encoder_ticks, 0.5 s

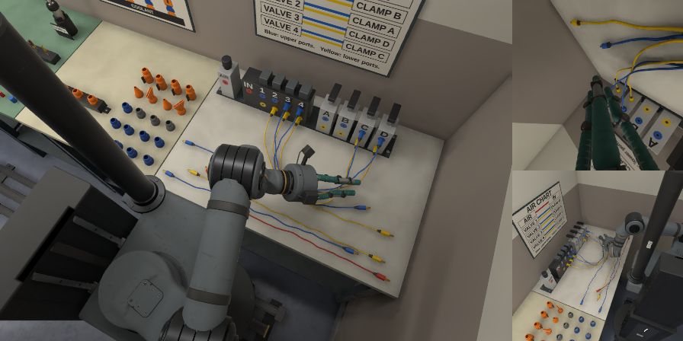R joints 10 -114 75 95 97 -75 100, 356 469 102, 77 49 -40, -34 -21 -91, 27. Torso joints 875. Base. Camera 304 59 979, -22 35 -91, 90 43 -5
2166,747,2898,3128,3155,1199,3185,27,875,0,0,2048

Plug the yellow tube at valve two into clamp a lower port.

2200,811,2979,3083,3208,1180,3223,27,875,0,0,2048
